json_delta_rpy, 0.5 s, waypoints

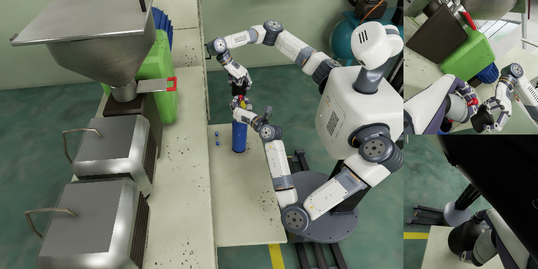R 441 -309 317, 0 0 -100, -88 47 0, 65, tips 13 7 124, 24 87 126, 7 87 125, -10 43 56, -22 42 51. L 454 -165 353, -7 -100 0, -100 7 0, 11, tips 15 -34 124, 22 -59 125, 4 -59 126, -12 -53 122, -28 -56 109. Camera 595 689 1074, 4 -68 -74, -100 4 -8

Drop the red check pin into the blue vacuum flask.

{"right": {"position": {"x": -0.1, "y": 0.0, "z": 0.4}, "grip": 0.52, "thumb": {"thumb_x": 4.0, "thumb_y": 45.9, "thumb_z": -10.9}, "index": {"index_x": -2.6, "index_y": -24.5, "index_z": -3.0}, "middle": {"middle_x": -0.4, "middle_y": -24.4, "middle_z": -5.2}, "ring": {"ring_x": -0.1, "ring_y": -0.6, "ring_z": 0.3}, "little": {"little_x": 0.7, "little_y": -0.8, "little_z": 0.6}}, "left": {"position": {"x": -0.6, "y": -0.1, "z": -38.9}, "rotation": {"roll": -0.1, "pitch": 0.5, "yaw": 0.0}, "grip": 0.00, "thumb": {"thumb_x": 1.6, "thumb_y": -19.3, "thumb_z": -6.6}, "index": {"index_x": -1.2, "index_y": 12.1, "index_z": -4.9}, "middle": {"middle_x": 0.3, "middle_y": 8.8, "middle_z": -3.9}, "ring": {"ring_x": 0.0, "ring_y": 0.1, "ring_z": 0.0}, "little": {"little_x": -0.3, "little_y": -0.5, "little_z": 0.0}}}
